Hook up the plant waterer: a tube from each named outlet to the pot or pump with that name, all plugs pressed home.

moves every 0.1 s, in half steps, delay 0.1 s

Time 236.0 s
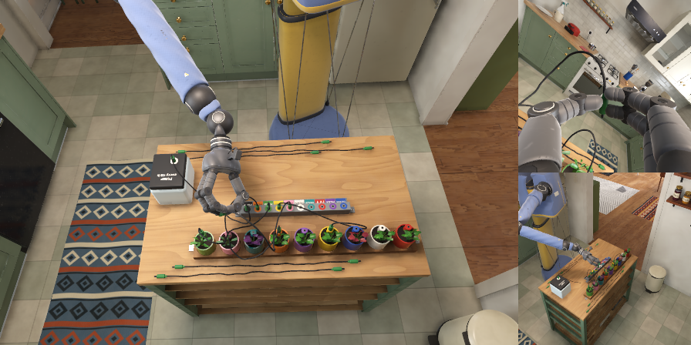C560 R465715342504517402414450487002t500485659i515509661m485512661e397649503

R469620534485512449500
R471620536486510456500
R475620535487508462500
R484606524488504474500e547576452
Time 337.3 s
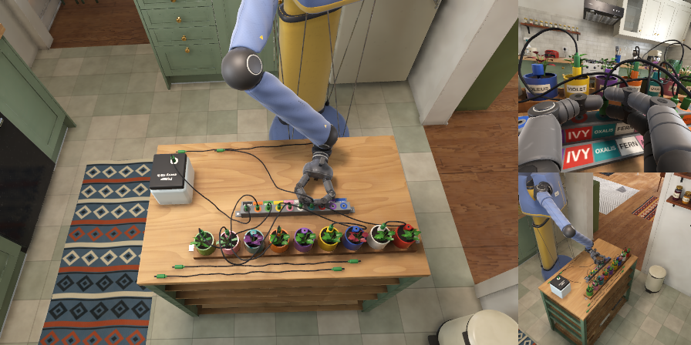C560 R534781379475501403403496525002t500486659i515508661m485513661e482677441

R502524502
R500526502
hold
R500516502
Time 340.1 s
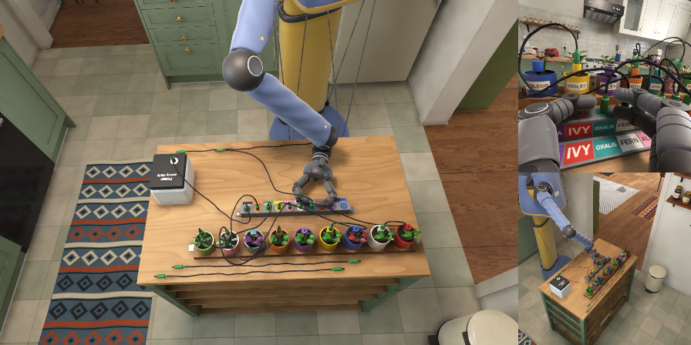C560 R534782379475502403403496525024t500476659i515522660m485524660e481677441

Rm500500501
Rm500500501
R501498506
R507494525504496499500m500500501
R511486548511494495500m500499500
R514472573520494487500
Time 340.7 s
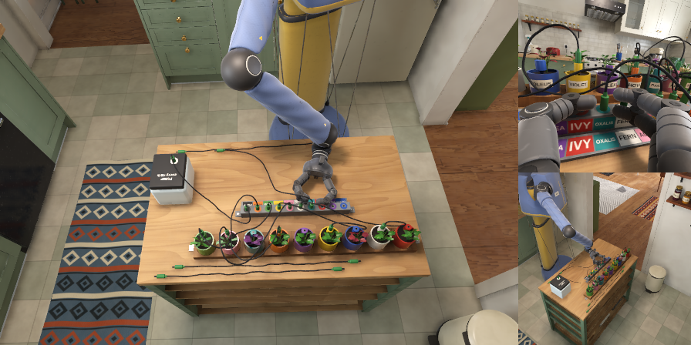C560 R535782384477507403403496522024t500476659i515522660m485524661e478675441

R514464587526494473500m500498499
R503468577530502456500m500499499
R489478563532512442500
R475488549533518438500
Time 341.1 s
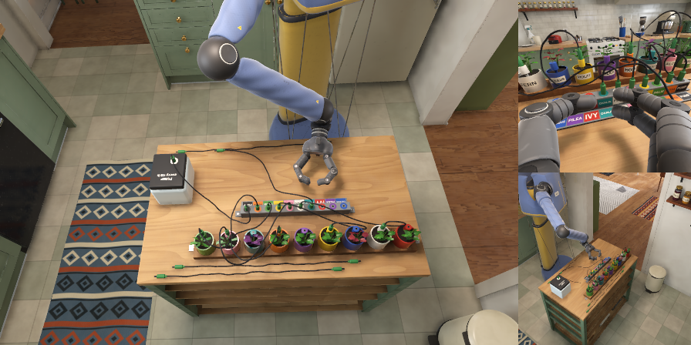C560 R536776400482534408406521526023t500476659i515522660m485522660e459667447

R468494542535520436500
R460496537535524436500e389442559
R457494534533526436500e378454580
R451494535531530438500e385460585
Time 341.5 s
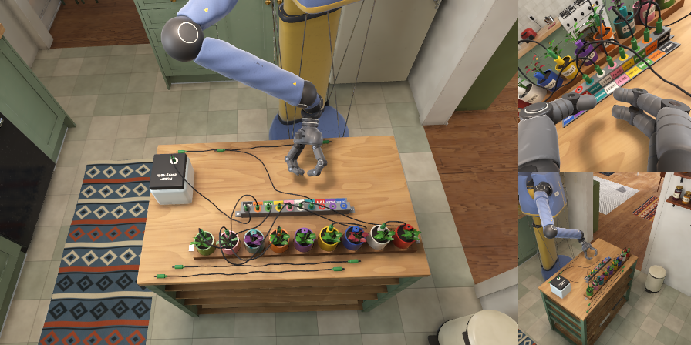C560 R526777409490562422431552550023t500476659i515522660m485522660e434659461

R451488533527536439500
R445490531522542443500
R439494530520548446500
R439492530517552450500
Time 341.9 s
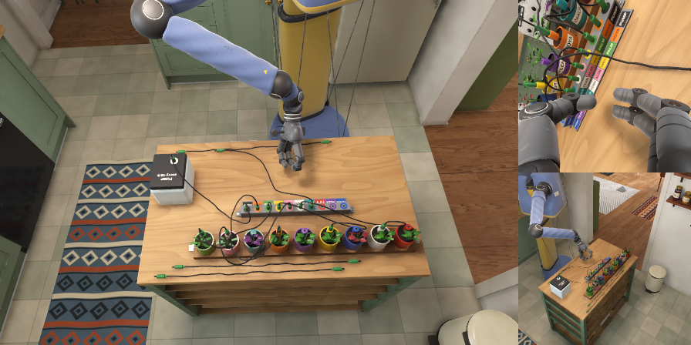C560 R515776416499577436476562575023t500476659i515522660m485522660e414654479

R439492530517556452500
R441494530516558456500
R441494530516558458500
R443492528516560462500
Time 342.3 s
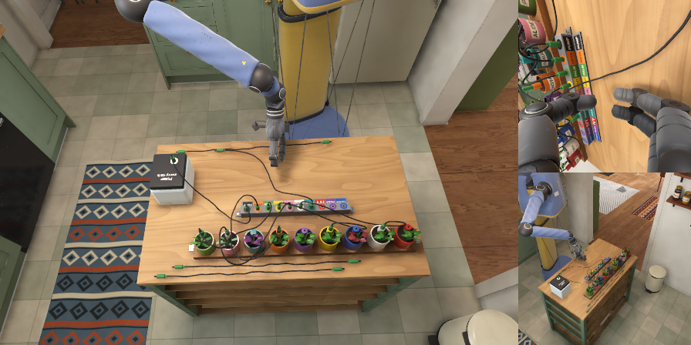C560 R501776422501584446532551580023t500476659i515522660m485522660e403650493

R443492528515562464500
R443494528515564466500
R443494528514564470500
R444492526514568470500
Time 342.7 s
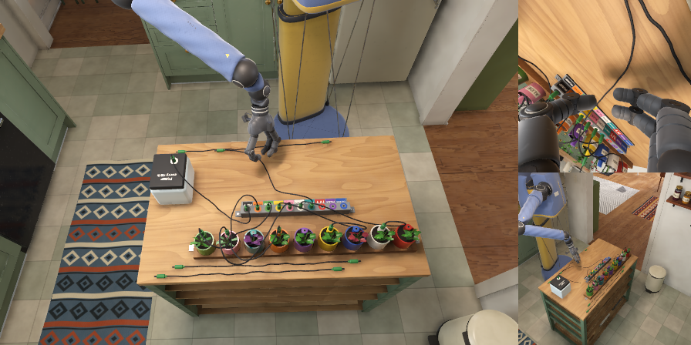C560 R488775428501589455576528558023t500476659i515522660m485522660e396647504

R446494527514568472500
R448496527514568474500
R448494527514570476500
R450494527513570478500
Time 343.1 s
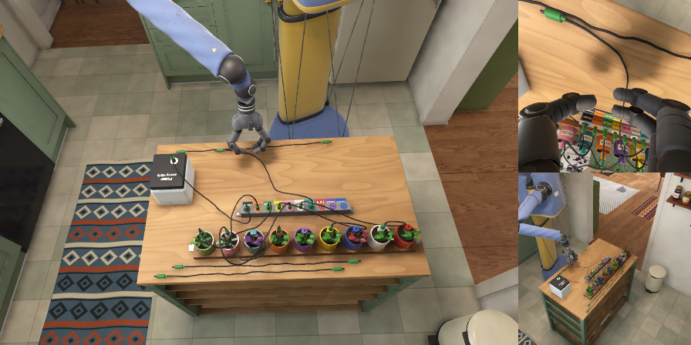C560 R476775434499594465599505512023t500476659i515522660m485522660e391645513

R452496526513568480500
R454496526513570480500
R452496526513570482500e487496535
R456498524512570484500e492500529
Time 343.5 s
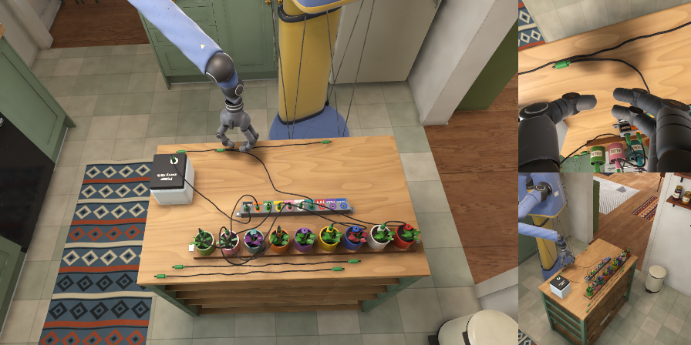C560 R465774439499597475591491460023t500476659i515522660m485522660e388643520

R458500522512572484500e491500523
R461500521512572486500e494496517
R460504523514570488500e496498514
R465506521514572490500e497500510
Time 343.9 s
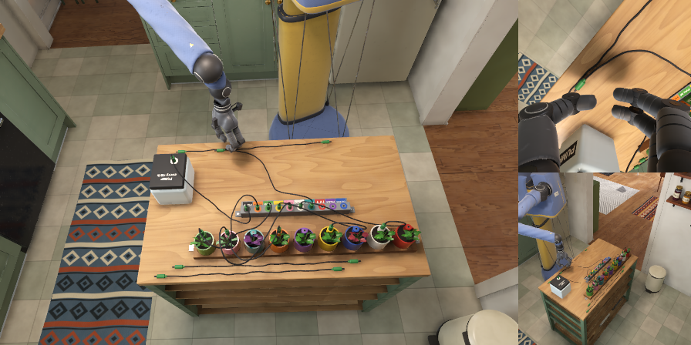C560 R456775444499599485555488417023t500476659i515522660m485522660e386642525

R469508518513570492500e497502504
R476514515513562494500
R480522513513552496500
R491526507512536498500
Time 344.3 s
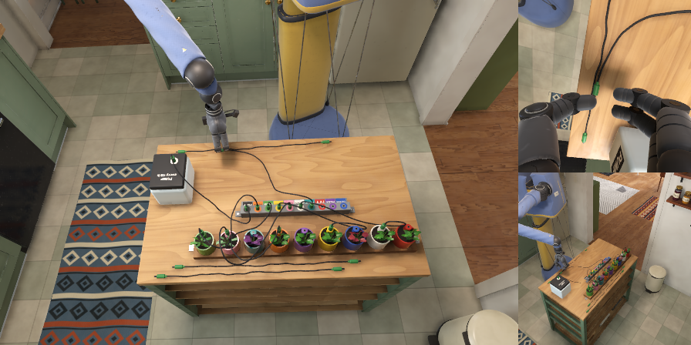C560 R450779447500600495510495401023t500476659i515522660m485522660e387643524

R497526504510522499500
R502516502506510501500
hold
hold
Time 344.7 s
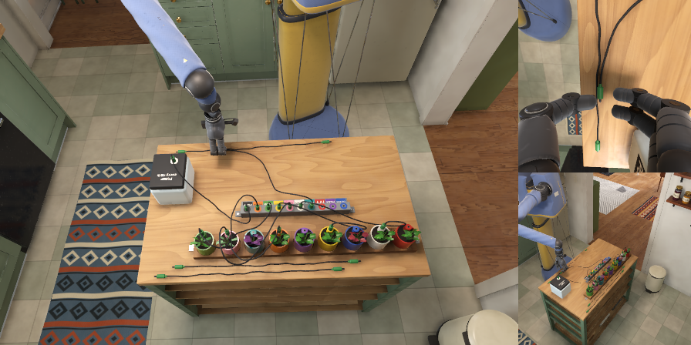C560 R449784448500600501500501400023t500476659i515522660m485522660e389644519

R502496502498500500500
R502496502
R501502504
R501534508500494500500
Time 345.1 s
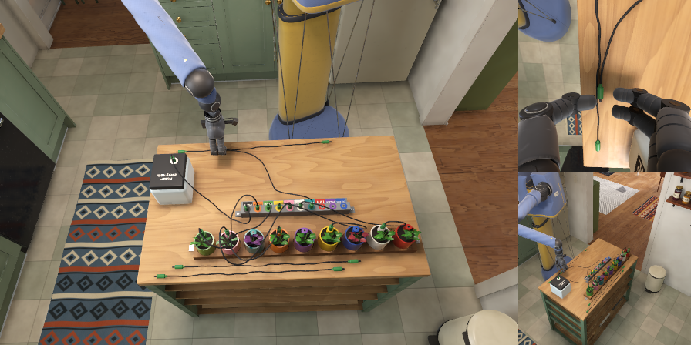C560 R449784448500600500500500400023t500476659i515522660m485522660e388644519

R500562514500490500500
R501556510
R501532506
R499514504
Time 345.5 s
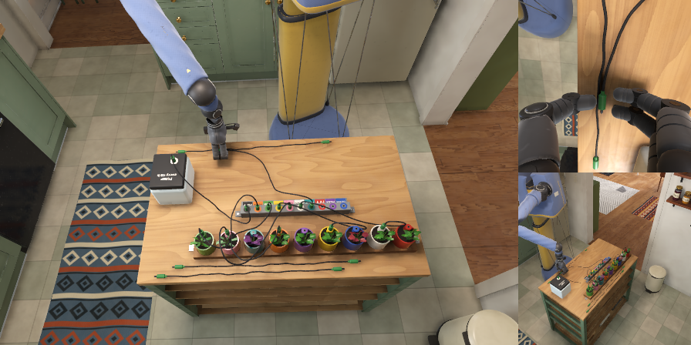C560 R449796449500600501504500400023t500476659i515522660m485522660e390645515

R501506504
hold
R502498502
Rt500504500i500496500m500496500
Rt500505500i500495500m500495500
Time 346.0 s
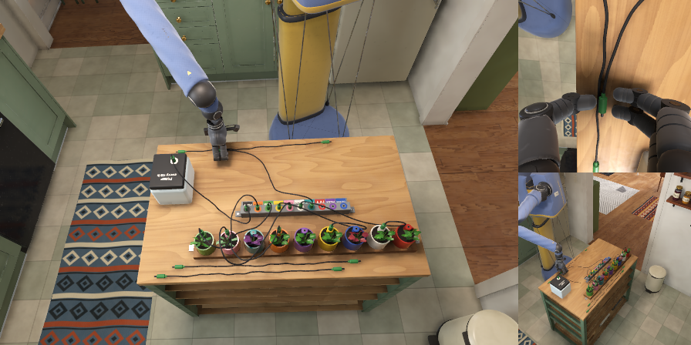C560 R449797449501600500504500400022t500477659i515521660m485522660e391646514

Ri500495500m500495500
Rt500504500i500495500m500495500
Rt500503500i500495500m500495500
Rt500503500i500495500m500495500
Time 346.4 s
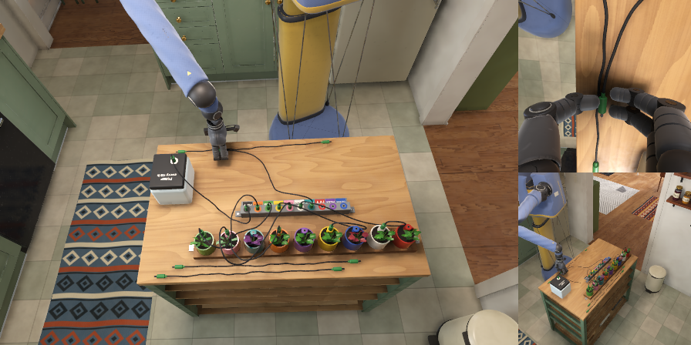C560 R449797449501600500504500400012t500482659i515516660m485516660e391645514

Rt500504500i500495500m500495500
Rt500504500i500495500m500495500
Rt500499500i500495500m500499500
Rt500504497i500497498m500496497
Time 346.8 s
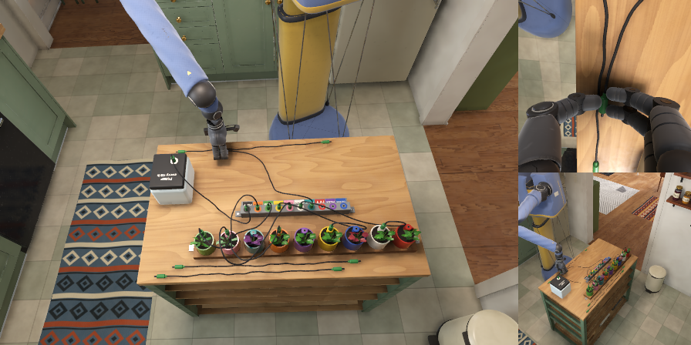C560 R449797449500600500504500400005t500484660i515510661m485513661e391645514

Rt500513491i500491494m500489493
Rt500521485i500486489m500483489
Rt500523484i500484489m500481488
R502500502t500523484i500482488m500479488
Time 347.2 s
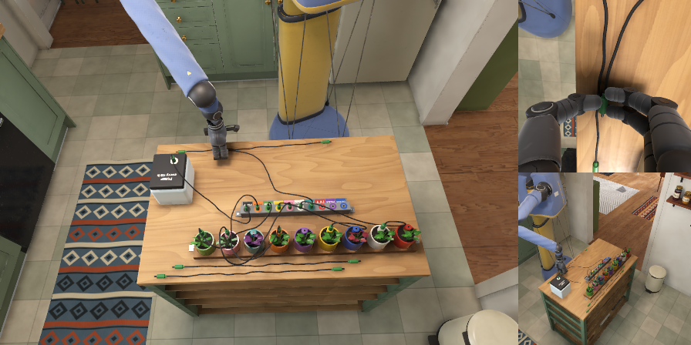C560 R449797449501600500504500400003t500485658i515509660m485513660e391646514

R502504502t500523484
hold
hold
hold
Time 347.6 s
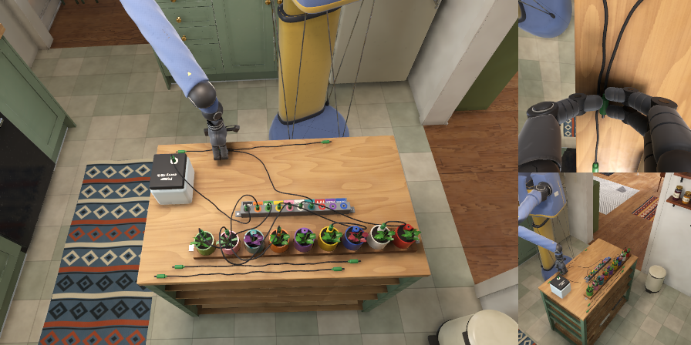C560 R449797449500600500504500400003t500485658i515509660m485513660e391646514

hold
hold
hold
hold
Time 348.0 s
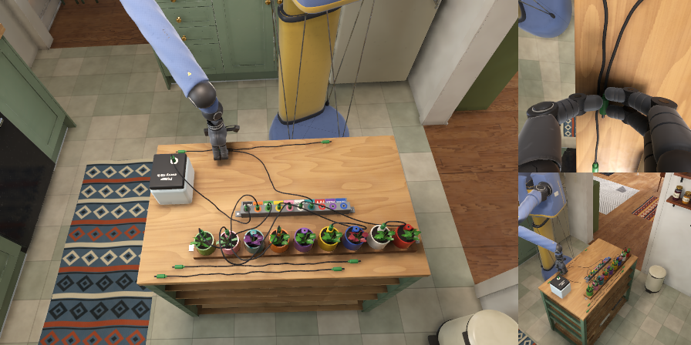C560 R449797449500600500504500400003t500485658i515509660m485513660e391646514

hold
hold
hold
hold
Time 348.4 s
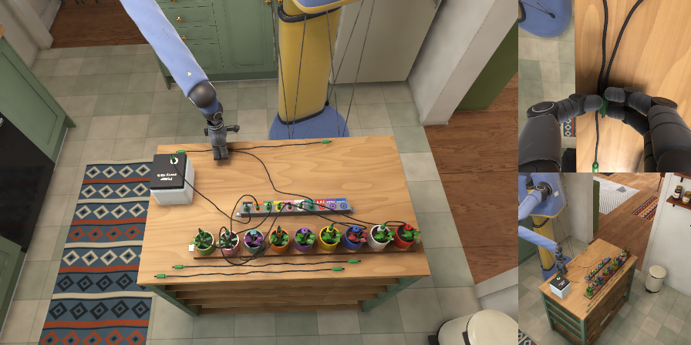C560 R449797449500600500504500400003t500485658i515509660m485513660e391646514

hold
hold
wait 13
R499476506498500500500
R499450504496500499500
